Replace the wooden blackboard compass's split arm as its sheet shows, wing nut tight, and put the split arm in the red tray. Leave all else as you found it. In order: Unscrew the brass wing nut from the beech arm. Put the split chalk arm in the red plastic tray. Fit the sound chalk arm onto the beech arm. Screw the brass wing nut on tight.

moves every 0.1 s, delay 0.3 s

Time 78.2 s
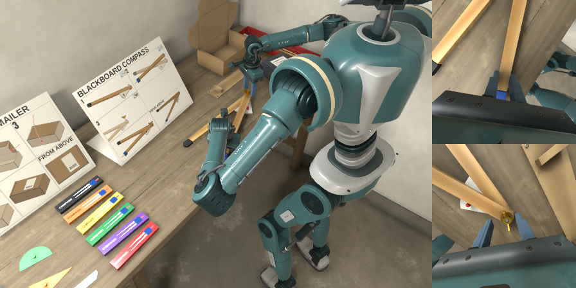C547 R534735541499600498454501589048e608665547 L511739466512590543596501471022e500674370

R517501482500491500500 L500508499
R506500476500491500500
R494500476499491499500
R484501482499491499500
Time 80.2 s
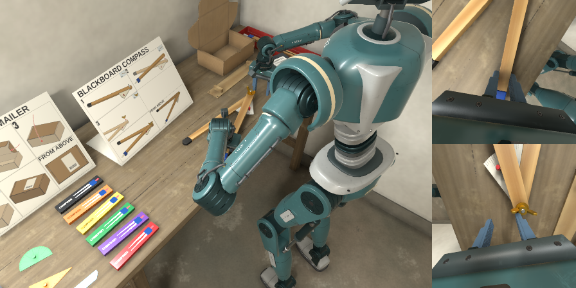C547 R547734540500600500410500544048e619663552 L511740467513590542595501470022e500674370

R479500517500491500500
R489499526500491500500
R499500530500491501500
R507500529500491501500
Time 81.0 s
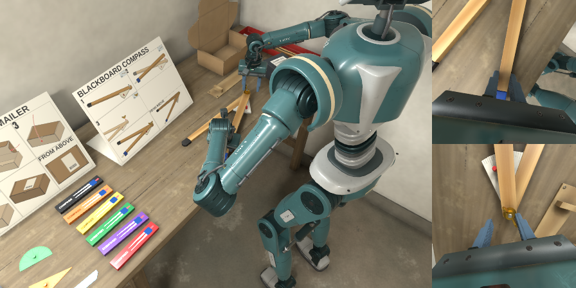C547 R537735546500600498401500515048e609662549 L510740467512589543596501472022e500674370

R512501479500491500500
R502501475500491499500
R489501472499490499500
R478502473497489500500
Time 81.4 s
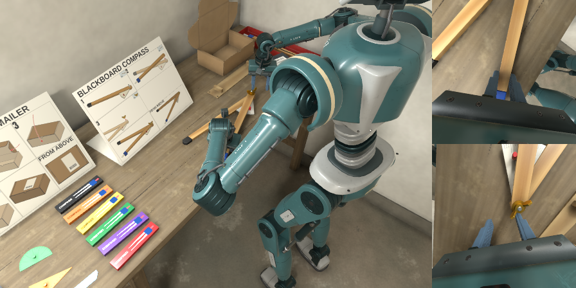C547 R547735545499600499400499502048e619661553 L511740467513590542595501469022e500674370

R473501492499490500500
R474500507499491500500
R480500518499491501500
R489500526500491501500
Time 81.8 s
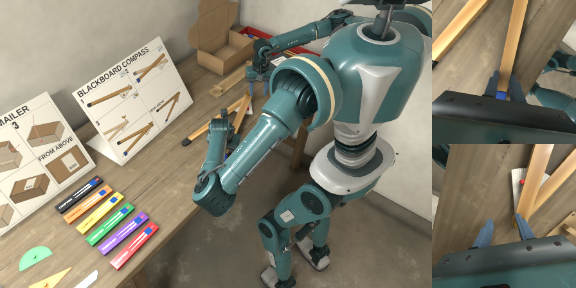C547 R542735537500600499401500489047e615662551 L510740466512590542596501471022e500674370

R499500530500491501500
R507499531501492500500
R518500523501492500500
R526501511501492500500 L500506497
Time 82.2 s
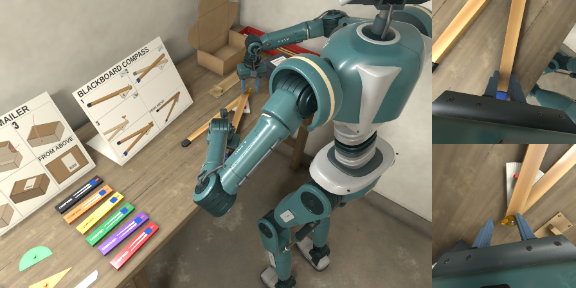C547 R535735542500600498403499476048e608661548 L510740467511590543596501473022e501674370

R524501496501492500500
R517501484500491500500
R509501476500491499500
R502501474500491499500
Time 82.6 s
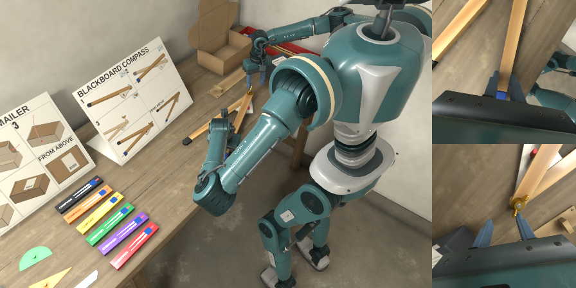C547 R543735551499600498407499463048e614660552 L511740467513589543595500470022e500674370

R489501475499491500500
R476501480498490500500
R472501496499490500500
R475500512499491500500
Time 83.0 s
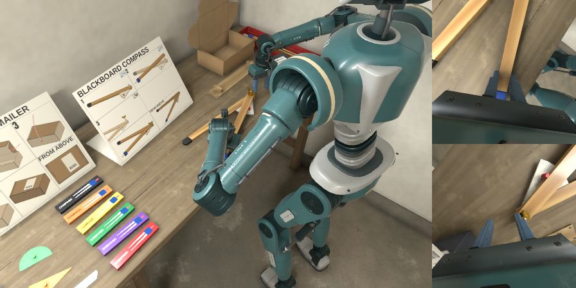C547 R546735544500600500413500452046e618659553 L511740466513590542596500470022e500674370

R479500521500491501500
R483500525500491501500
R494500524500492500500
R503500518500492500500
